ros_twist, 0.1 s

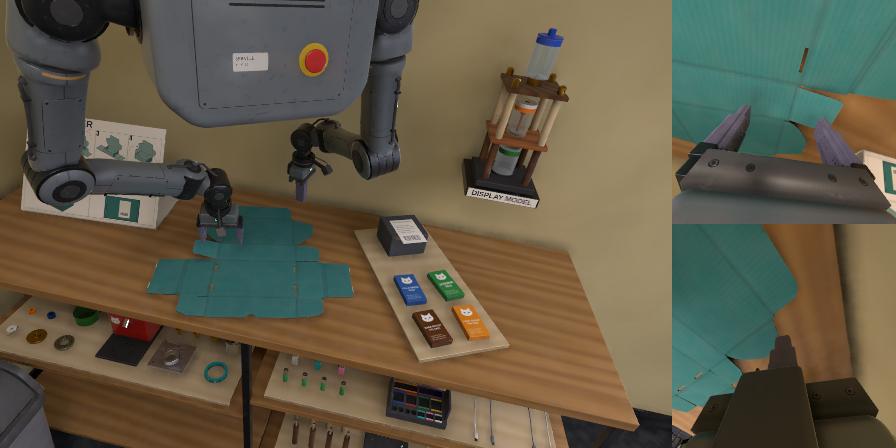R 405 -293 88, 1 -1 -100, 65 -76 1, 0. L 316 -10 60, 24 -10 -97, 39 92 0, 90. Base. Camera -684 240 836, 70 -43 -57, -46 -88 10

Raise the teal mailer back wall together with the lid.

right_twist: {linear: {x: 0.000, y: 0.000, z: 0.000}, angular: {x: 0.00, y: 0.00, z: 0.00}}
right_gripper: {position: 0.000}
left_twist: {linear: {x: -0.110, y: -0.029, z: 0.109}, angular: {x: 0.00, y: 0.00, z: 0.00}}
left_gripper: {position: 0.090}
cmd_vel: {linear: {x: 0.000, y: 0.000}, angular: {z: 0.00}}
